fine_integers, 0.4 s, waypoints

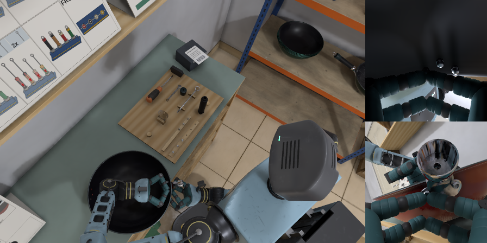R 262 192 62, 53 79 32, 84 -44 -32, 0, tips 19 -7 109, 19 8 109, -19 6 110, -19 -7 113. L 260 181 100, -54 -83 -14, 82 -56 11, 0, tips 19 7 108, 19 -7 109, -19 -6 109, -19 6 108. Base. Camera 105 348 1090, 32 -34 -88, -60 -80 9
26175,19242,6195,-13438,-4420,-15539,0,1857,-683,10876,1857,846,10894,-1857,553,11017,-1857,-705,11348,26035,18121,9951,17766,8354,-14523,0,1857,665,10850,1857,-741,10867,-1857,-586,10874,-1857,640,10835,0,0,0

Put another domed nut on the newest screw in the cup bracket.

26204,19308,6228,-13459,-4441,-15553,0,1857,-403,10746,1857,373,10553,-1857,372,10939,-1857,-505,11448,24968,19435,8889,19015,-3915,-9375,0,1857,395,10638,1857,-231,10521,-1857,-310,10670,-1857,366,10633,-19,66,-1
